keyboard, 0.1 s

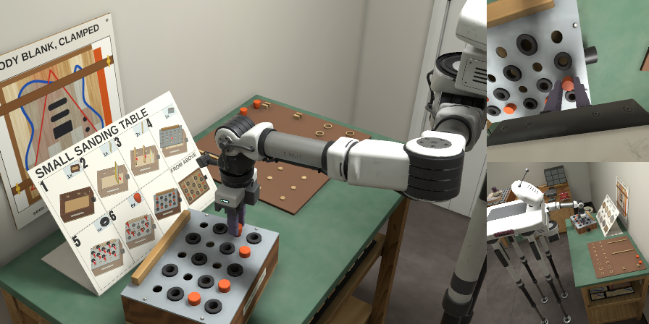R -17 788 907, -1 100 0, 39 0 92, 22. Base. Camera 1758, 0 57 82, 100 0 0

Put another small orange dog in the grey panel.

> f3 x22
